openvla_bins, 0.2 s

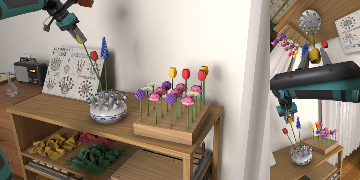R -239 -224 1235, 54 69 48, -61 -6 79, 34. Base. Camera 570, -6 -94 -34

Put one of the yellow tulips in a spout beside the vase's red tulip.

123 147 127 128 128 128 57 128 128 128
